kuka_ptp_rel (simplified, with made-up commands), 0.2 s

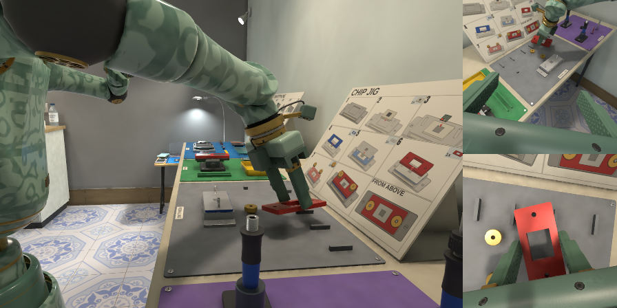R joints 98 65 -97 98 -138 80 15, 584 -415 49, 37 -16 -92, 0 -98 18, 51. L joints 86 37 -54 142 88 -80 -133, 399 -8 280, 38 -78 -50, -93 -31 -21, 110. Torso joints 236. Camera 266 -801 220, 44 88 -18, 90 -44 2

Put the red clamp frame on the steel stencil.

R: PTP_REL {A1 2.03, A2 4.36, A3 0.01, A4 5.74, A5 7.27, A6 -3.44, A7 -12.80}
R: GRIP(46.3)
L: PTP_REL {A1 -0.81, A2 0.16, A3 -0.14, A4 0.01, A5 -0.57, A6 0.31, A7 -0.48}
SET_torso({t1 2.9})
